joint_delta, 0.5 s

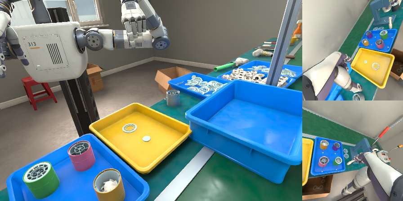R joints 107 7 -77 93 -109 101 -98, 515 78 310, 0 0 -100, 100 0 0, 96, tips 15 -12 123, 21 106 124, 4 106 125, -13 107 122, -28 104 102. L joints -4 83 53 128 92 -103 35, 361 401 317, 0 0 -100, -100 -4 0, 59, tips 15 4 124, 15 -97 125, 6 -44 75, -10 -40 67, -21 -39 60. Torso joints 569. Base. Camera 983 382 398, -88 10 -46, 15 98 -8

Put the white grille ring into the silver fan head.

L403511355595297599744480t500486499i500514497m500500499r500500499l500500499 B500500500
